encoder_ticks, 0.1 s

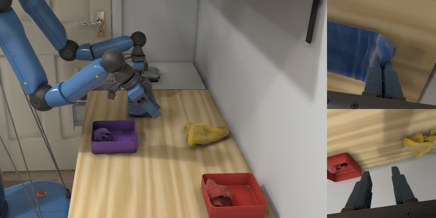R joints 25 19 110 15 -93 -14, 600 -397 993, 62 -1 -78, 8 100 5, 37. L joints -2 25 82 7 -106 3, 580 173 848, 0 -11 -99, 2 99 -11, 8. Torso joints 666. Base. Camera 453 -1630 1590, 13 89 -43, 99 -12 3
2335,2260,3303,2217,990,1888,37,2025,2329,2977,2124,842,2080,8,666,0,0,2048

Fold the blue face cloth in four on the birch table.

2335,2260,3303,2218,990,1888,37,1978,2344,3004,2081,801,2117,5,666,0,0,2048
